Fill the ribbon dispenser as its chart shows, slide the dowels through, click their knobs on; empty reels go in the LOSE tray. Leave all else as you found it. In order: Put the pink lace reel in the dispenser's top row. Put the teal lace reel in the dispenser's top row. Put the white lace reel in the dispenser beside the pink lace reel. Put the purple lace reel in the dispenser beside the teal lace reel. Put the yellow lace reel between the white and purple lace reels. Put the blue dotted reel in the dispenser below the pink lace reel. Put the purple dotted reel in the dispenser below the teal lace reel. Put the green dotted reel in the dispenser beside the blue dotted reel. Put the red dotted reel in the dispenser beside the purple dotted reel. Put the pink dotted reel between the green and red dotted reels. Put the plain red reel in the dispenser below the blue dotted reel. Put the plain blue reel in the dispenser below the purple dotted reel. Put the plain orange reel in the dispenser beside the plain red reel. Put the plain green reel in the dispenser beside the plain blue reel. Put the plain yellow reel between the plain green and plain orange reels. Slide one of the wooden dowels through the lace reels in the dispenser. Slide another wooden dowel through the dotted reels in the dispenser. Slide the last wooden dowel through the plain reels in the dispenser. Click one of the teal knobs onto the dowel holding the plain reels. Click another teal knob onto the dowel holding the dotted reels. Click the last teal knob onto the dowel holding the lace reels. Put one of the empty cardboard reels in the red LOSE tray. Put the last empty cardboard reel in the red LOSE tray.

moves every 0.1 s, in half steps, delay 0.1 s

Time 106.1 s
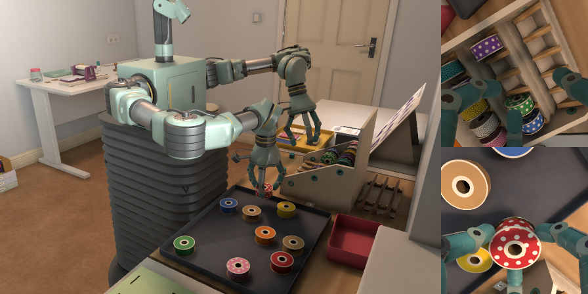C523 R533629483504600507529492595049t500468646i528517646m472516646e478569434 L569604516522591464419537546052t500553647i521488647m479488647e574553604

R521414511560500463500 L366476444435496543500
R523416511565500460500 L373478442438496541500
R522422510562500459500 L391488445447498535500
R522428510558500461500 L415498449459500528500
R517444508547500469500 L447510455474500519500
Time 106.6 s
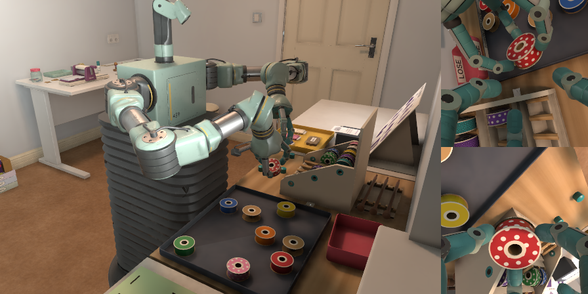C523 R538613487528585545521449583049t500468646i528517646m472516646e465577426 L545600503502572431409530529052t500553647i521488647m479488647e575566606

R511458507534500479500 L470518462
R505474504520500487500 L487518471
L495516480
hold
hold
